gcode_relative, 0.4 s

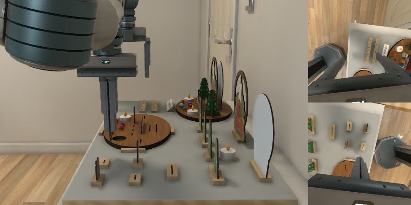R 461 -288 94, 0 0 -100, -91 42 0, 2. L 649 121 136, 0 0 -100, 98 -17 0, 128. Camera 246 -1041 343, 39 89 -24, 92 -40 -2

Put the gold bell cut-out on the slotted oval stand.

T1 G91 G1 X52.3 Y74.2 Z2.6 A0.0 B0.0 C0.0 S0.0
T2 G91 G1 X0.4 Y0.0 Z-0.3
